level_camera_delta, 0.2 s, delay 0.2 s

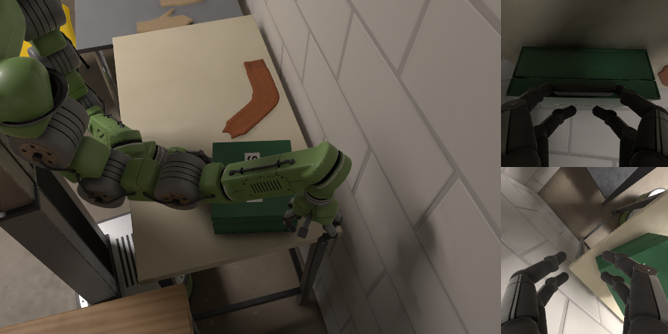R 130 883 424, 0 100 0, -91 0 40, 52, tips 18 -34 146, 18 34 147, -18 34 146, -18 -34 146. L -130 1006 645, 77 64 3, -4 0 100, 90, tips 18 52 146, 18 -54 146, -18 -20 143, -18 21 143. Base. Camera 1119, -1 83 56, 100 1 0

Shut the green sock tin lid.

R500500500500500500499t500500500i500500500m500500500r500500500 L492499499500500500530t500515500i500485500m500460504r500539504 B500500500
